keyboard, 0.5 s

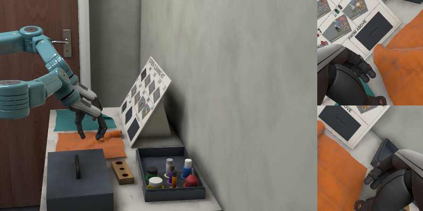R -215 579 1346, -1 100 -1, 99 1 13, 33, tips 16 24 124, 21 71 125, 4 72 125. L -258 593 1554, -1 100 0, -99 -1 -14, 38, tips 15 -21 124, 21 -73 125, 4 -75 125. Base. Camera 665, 1 33 95, 100 -3 0

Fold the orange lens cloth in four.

R> f38 w3 z3 L> d15 f28 s14 e1 x2 thumb 0 -5 -1 index 0 1 0 middle 0 2 0
